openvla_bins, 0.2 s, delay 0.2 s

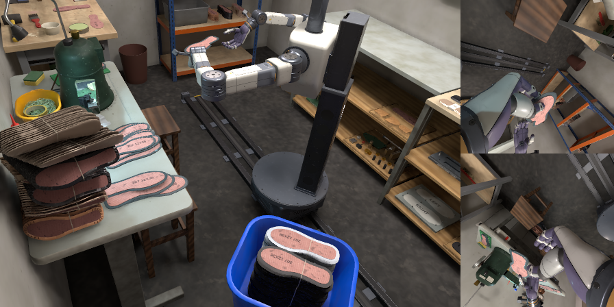R -28 -634 1941, -85 30 -44, -14 67 72, 47, tips 15 16 124, 21 78 126, 4 78 126, -13 78 122, -27 80 110. L -191 -512 1785, -7 -72 69, 18 -69 -70, 0, tips 15 -37 124, 21 -51 126, 4 -50 125, -12 -48 121, -28 -49 109. Base. Camera 1706, 6 -76 -65

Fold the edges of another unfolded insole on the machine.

122 128 127 128 125 126 117 128 131 128 128 126 128 128 126 128 128 126 128 128 127 128 128 128 128 128 128 128 0 128 128 128 128 128 128 128 128 128 128 128 128 128 128 128 128 128 128
